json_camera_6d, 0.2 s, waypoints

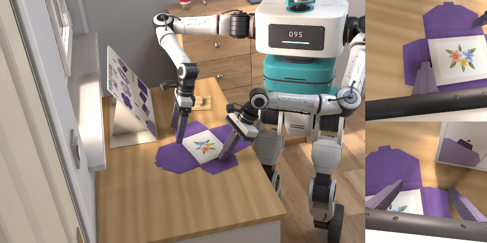R -24 42 1846, -18 89 43, -17 -45 88, 121. L 146 127 1712, -44 80 41, -44 -59 68, 0. Base. Camera 1064, -10 -83 -54
{"right": {"position": [-0.024, 0.042, 1.846], "rotation": [-0.970, -0.084, -0.227, -0.166, -0.454, 0.876], "gripper": 0.121}, "left": {"position": [0.146, 0.127, 1.712], "rotation": [-0.786, -0.117, -0.608, -0.436, -0.592, 0.678], "gripper": 0.000}, "base": [0.000, 0.000, 0.000]}

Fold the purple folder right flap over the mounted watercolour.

{"right": {"position": [-0.013, 0.034, 1.825], "rotation": [-0.947, -0.049, -0.316, -0.267, -0.424, 0.865], "gripper": 0.120}, "left": {"position": [0.149, 0.133, 1.718], "rotation": [-0.791, -0.100, -0.603, -0.439, -0.594, 0.675], "gripper": 0.000}, "base": [0.000, 0.000, 0.000]}
